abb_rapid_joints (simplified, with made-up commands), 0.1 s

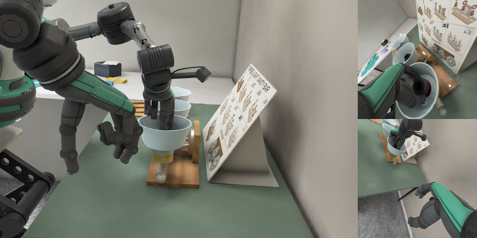R joints 114 100 -76 104 115 -83 -35, 424 -442 233, 1 -1 -100, 74 67 0, 62, tips 14 8 124, 23 85 125, 6 85 126, -10 40 66, -22 39 60. L joints 123 -7 -106 70 100 -114 155, 500 -42 136, -1 0 -100, -8 -100 0, 44, tips 16 -17 124, 24 -76 125, 6 -75 125, -10 -40 64, -21 -39 58. Torso joints 158. Base. Camera 533 -945 457, 0 95 -30, 100 2 6
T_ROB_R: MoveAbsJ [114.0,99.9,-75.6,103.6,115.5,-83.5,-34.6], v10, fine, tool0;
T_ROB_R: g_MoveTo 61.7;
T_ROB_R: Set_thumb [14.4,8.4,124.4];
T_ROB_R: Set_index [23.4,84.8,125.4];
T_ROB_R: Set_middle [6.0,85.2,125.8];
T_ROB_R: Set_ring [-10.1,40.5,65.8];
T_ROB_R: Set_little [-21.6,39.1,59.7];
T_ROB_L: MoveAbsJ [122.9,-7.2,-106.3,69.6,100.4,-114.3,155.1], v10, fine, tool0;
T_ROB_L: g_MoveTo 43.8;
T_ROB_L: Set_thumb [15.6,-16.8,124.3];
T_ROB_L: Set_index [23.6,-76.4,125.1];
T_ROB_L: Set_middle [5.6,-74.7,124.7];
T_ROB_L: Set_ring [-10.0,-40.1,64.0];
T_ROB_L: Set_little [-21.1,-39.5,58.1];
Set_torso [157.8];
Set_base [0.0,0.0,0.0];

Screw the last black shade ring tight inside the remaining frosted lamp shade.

T_ROB_R: MoveAbsJ [113.6,99.9,-76.1,103.6,115.4,-83.0,-34.9], v30, fine, tool0;
T_ROB_R: g_MoveTo 61.8;
T_ROB_R: Set_thumb [14.5,8.5,124.4];
T_ROB_R: Set_index [23.4,85.0,125.3];
T_ROB_R: Set_middle [6.0,85.4,125.8];
T_ROB_R: Set_ring [-10.2,40.8,65.2];
T_ROB_R: Set_little [-20.6,39.4,59.9];
T_ROB_L: MoveAbsJ [123.8,0.1,-104.0,85.6,87.4,-106.3,137.6], v800, fine, tool0;
T_ROB_L: g_MoveTo 28.1;
T_ROB_L: Set_thumb [16.6,-38.8,119.3];
T_ROB_L: Set_index [22.6,-64.4,123.1];
T_ROB_L: Set_middle [5.6,-64.7,121.7];
T_ROB_L: Set_ring [-10.0,-40.1,61.0];
T_ROB_L: Set_little [-20.4,-39.4,56.1];
Set_torso [159.8];
Set_base [-0.1,0.0,0.0];
